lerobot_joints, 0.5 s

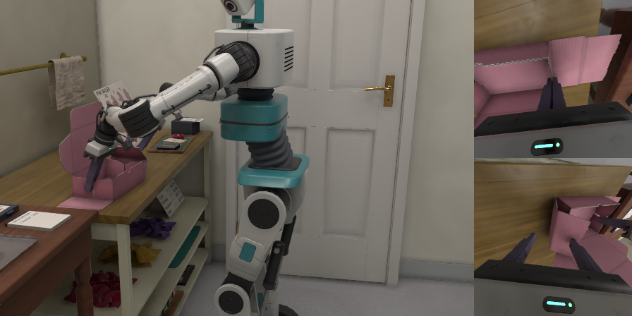R joints 45 38 -62 107 50 -58 66, 517 -50 102, 41 48 -78, -1 86 52, 89. L joints 55 46 -75 100 46 -71 57, 536 227 44, 38 1 -92, -2 100 0, 2. Torso joints 388. Base. Camera -331 1634 577, 25 -93 -26, -97 -26 1
{"right_j1.pos": 45.4, "right_j2.pos": 37.9, "right_j3.pos": -62.0, "right_j4.pos": 106.6, "right_j5.pos": 50.3, "right_j6.pos": -58.0, "right_j7.pos": 65.7, "right_grip.pos": 70, "left_j1.pos": 55.0, "left_j2.pos": 45.6, "left_j3.pos": -74.7, "left_j4.pos": 99.8, "left_j5.pos": 45.9, "left_j6.pos": -70.9, "left_j7.pos": 57.4, "left_grip.pos": 1, "t1.pos": 388.3, "forward.pos": 0.0, "left.pos": 0.0, "turn_left.pos": 0.0}

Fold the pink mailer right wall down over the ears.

{"right_j1.pos": 44.3, "right_j2.pos": 31.8, "right_j3.pos": -63.6, "right_j4.pos": 103.1, "right_j5.pos": 45.1, "right_j6.pos": -57.7, "right_j7.pos": 68.3, "right_grip.pos": 70, "left_j1.pos": 55.1, "left_j2.pos": 45.5, "left_j3.pos": -74.7, "left_j4.pos": 99.7, "left_j5.pos": 45.9, "left_j6.pos": -71.0, "left_j7.pos": 57.4, "left_grip.pos": 0, "t1.pos": 388.3, "forward.pos": 0.0, "left.pos": 0.0, "turn_left.pos": 0.0}
